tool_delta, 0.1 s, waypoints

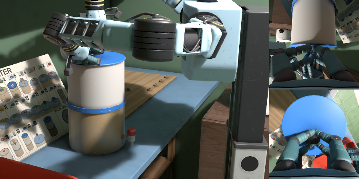R -125 307 1341, 0 100 0, 45 0 -89, 0, tips 20 -3 129, 19 6 129, -19 9 130, -19 -7 130. L -149 319 1259, 21 57 80, -97 -1 25, 0, tips 1 2 133, 19 -13 105, -19 -13 106, -19 13 106. Base. Camera 640, 0 31 95, 100 -1 0

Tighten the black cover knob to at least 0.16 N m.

R498499502500500495526t499480502i500517502m500513501r500484501 L502499503501501500500t504499501i500500500m500500501r500500500 B500500500
